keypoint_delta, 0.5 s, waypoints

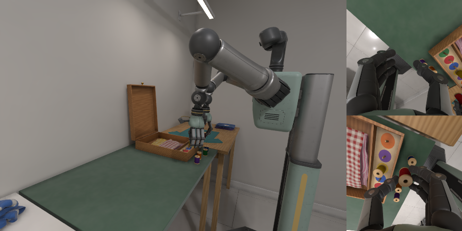R 228 298 1132, 1 100 0, 100 -1 -4, 25, tips 0 -20 145, 23 19 146, 0 23 147, -23 17 146. L 119 275 832, -5 100 -1, -25 0 97, 40, tips 0 29 145, 23 -27 146, 0 -28 146, -23 -28 147. Base. Camera 437, 1 16 99, 100 -5 0

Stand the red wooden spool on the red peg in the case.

R427497444514500505483500491t500500500i500501500m500495499r500501500 L500500499499500505501500497t500501500i500501500m500501500r500501500 B500500500
